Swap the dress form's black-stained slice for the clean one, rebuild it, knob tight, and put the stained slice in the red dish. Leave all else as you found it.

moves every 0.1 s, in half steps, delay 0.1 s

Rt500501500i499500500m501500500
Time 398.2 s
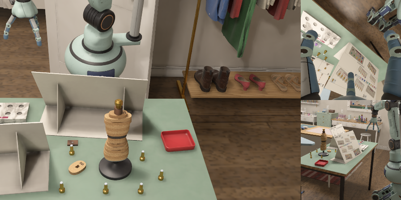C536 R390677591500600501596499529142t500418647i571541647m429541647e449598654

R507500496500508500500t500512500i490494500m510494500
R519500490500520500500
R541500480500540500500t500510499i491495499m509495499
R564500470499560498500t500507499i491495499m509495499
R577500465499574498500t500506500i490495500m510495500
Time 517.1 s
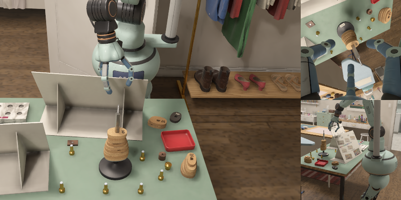C536 R486673512518596477561471426075t500454646i539523647m460523647e487573603

R571496577510576501500
R576508573510572501500
R577518572511572499500
R576526570512572496500
R575540564512576496500
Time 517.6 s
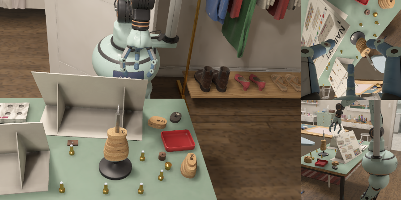C536 R505672532499598479499479402075t500454646i539523647m460523647e494567621

R571552555511580494500
R565570545510580493500
R557580535508578493500
R547590524507574492500
R539596518506572490500
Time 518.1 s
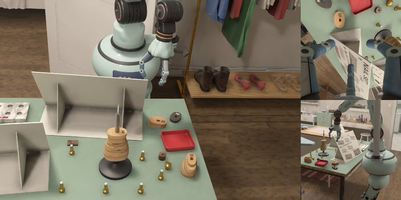C536 R523688547491599491434487426075t500454646i539523647m460523647e500569614

R533600511504570491500
R532600508504568491500
R526592506501566490500
R519580506500564491500
R514578504500556491500
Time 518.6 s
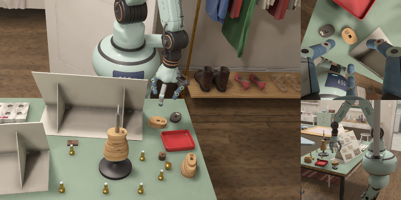C536 R532714551495600499402495481075t500454646i539523647m460523647e511579594

R508576502499542494500
R504560500500530496500
R503538501500520496500
R500518500499512498500
hold
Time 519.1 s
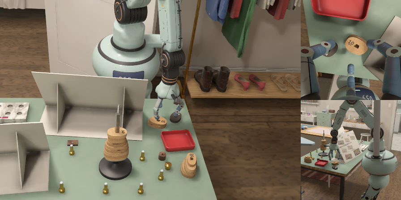C536 R534731552500600501402500518075t500454646i539523647m460523647e516588583

hold
hold
R500510500t500502500i498499500m502499500
R500522500t500505500i493496499m507496499
R500536500500502500500t500501500i498499500m502499500
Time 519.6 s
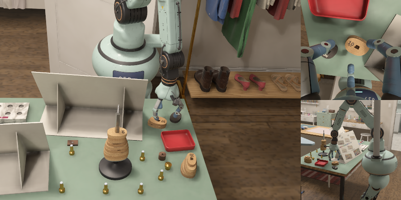C536 R534733552500600500402500520075t500455646i539523647m460523647e517589582

R502542499500504500500t500505499i494496499m506496499
R502538499t500501500i501500500m499500500
R500526500499502498500
R500514500
Ri501501501
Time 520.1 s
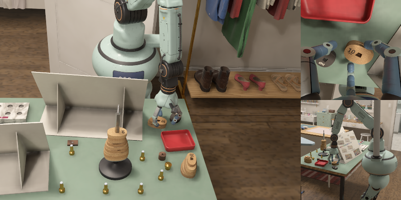C536 R534742552500600500402500522066t500459646i535520646m465520646e519596576

hold
Rt500504500i496498500m504498500
hold
Rt500504500i495498500m504498500
Rt500504500i496498500m504498500
Rt500501500i499499500m501500500
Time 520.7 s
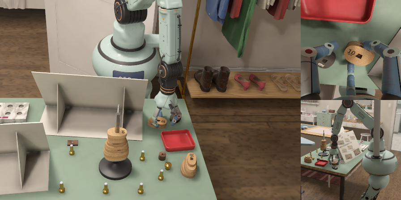C536 R534742552500600500403500522060t500462646i533519646m467519646e520596575

Rt500503500i495497499m505497499
Rt500504499i494496498m507496498
Rt500505499i492496498m508496498
Rt500504499
hold
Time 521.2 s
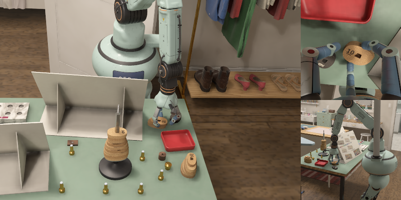C536 R534742552500600500403500522052t500467646i531516646m469516646e520596575

hold
hold
R500488500
R500472500
R499450498
R497432495
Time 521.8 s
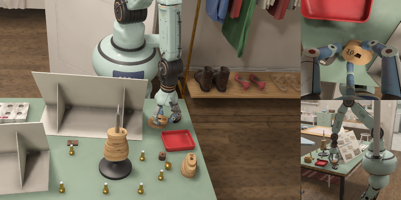C536 R534738552501600500403501522050t500469645i531515646m469516646e519594577

R495422482501498502500
R493424463501496502500
R490432439500492500500
R487440421500490500500
R485444413500490500500
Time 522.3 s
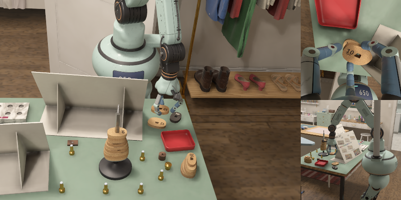C536 R533719541500600500402501518050t500469645i531515646m469516646e512584587

R485446413500488500500
R485446413500488500500
R483446414501488502500
R479442418499488503500
R470436428498488501500
